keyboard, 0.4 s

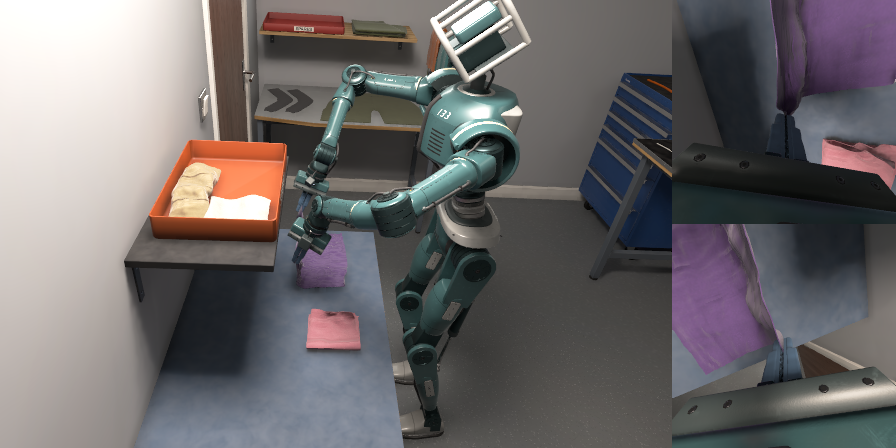R -70 893 1407, -36 93 -12, -93 -35 3, 2. L -63 894 1134, -36 93 8, 88 37 -30, 2. Base. Camera 1028, 3 56 83, 100 -6 0

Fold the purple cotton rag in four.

R> a35 f28 j1 x2 L> a35 f28 j1 x2
